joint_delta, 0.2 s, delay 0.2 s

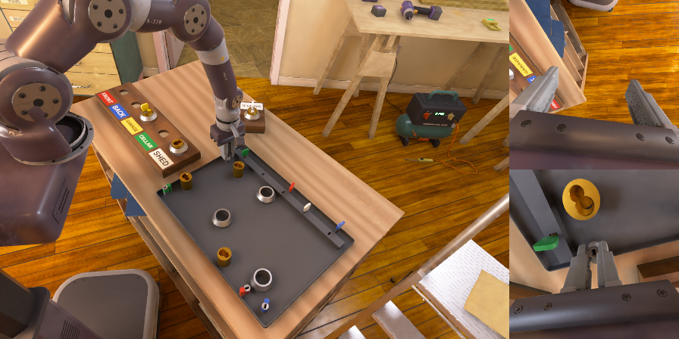R joints 51 57 39 65 0 19 -80, 321 -508 841, 0 0 -100, -49 87 0, 14. L joints -24 11 23 117 0 30 24, 346 59 1100, 0 0 -100, 0 100 0, 94. Torso joints 850. Base. Camera -358 -466 1555, 64 -13 -76, -11 -99 7

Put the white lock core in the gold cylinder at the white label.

R495379509585500527532492 L501499500501500499499500
